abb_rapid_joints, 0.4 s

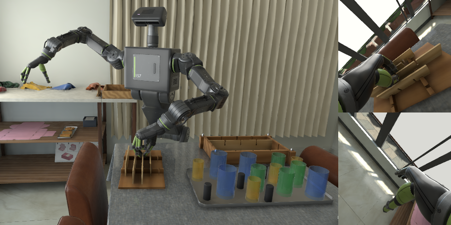R joints 31 120 -37 119 78 -55 63, 356 -524 1007, 0 0 -100, 78 -63 0, 96, tips 15 -12 123, 21 106 124, 4 106 125, -13 107 122, -28 104 102. L joints 56 44 -57 69 102 -61 -59, 568 226 811, 6 -13 -99, -39 91 -14, 0, tips 16 -41 123, 21 -56 124, 4 -55 123, -10 -40 66, -22 -39 60. Torso joints 374. Base. Camera 1454 669 1219, -91 -35 -24, -37 93 4
T_ROB_R: MoveAbsJ [31.1,119.5,-36.9,119.2,77.6,-54.8,63.1], vmax, fine, tool0;
T_ROB_R: g_MoveTo 96.0;
T_ROB_R: Set_thumb [15.0,-12.0,123.1];
T_ROB_R: Set_index [21.1,105.7,124.2];
T_ROB_R: Set_middle [4.0,106.3,125.3];
T_ROB_R: Set_ring [-12.5,106.7,121.6];
T_ROB_R: Set_little [-28.1,104.4,102.2];
T_ROB_L: MoveAbsJ [56.0,43.8,-56.8,68.8,102.1,-60.7,-59.0], vmax, fine, tool0;
T_ROB_L: g_MoveTo 0.1;
T_ROB_L: Set_thumb [15.6,-40.7,123.1];
T_ROB_L: Set_index [21.3,-56.1,124.1];
T_ROB_L: Set_middle [4.0,-55.5,123.2];
T_ROB_L: Set_ring [-9.8,-39.9,65.8];
T_ROB_L: Set_little [-21.6,-39.1,59.6];
Set_torso [373.7];
Set_base [0.0,0.0,0.0];

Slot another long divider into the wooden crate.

T_ROB_R: MoveAbsJ [31.2,119.6,-37.0,119.3,77.6,-54.7,63.1], vmax, fine, tool0;
T_ROB_R: Set_thumb [14.9,-12.0,123.1];
T_ROB_L: MoveAbsJ [63.2,42.1,-60.4,69.0,96.7,-68.7,-53.4], vmax, fine, tool0;
T_ROB_L: g_MoveTo 0.0;
T_ROB_L: Set_thumb [16.9,-47.0,120.9];
T_ROB_L: Set_index [21.5,-52.4,122.4];
T_ROB_L: Set_middle [4.3,-52.6,121.9];
T_ROB_L: Set_ring [-9.9,-40.1,65.6];
T_ROB_L: Set_little [-21.4,-39.3,59.6];
Set_base [0.0,0.1,0.0];
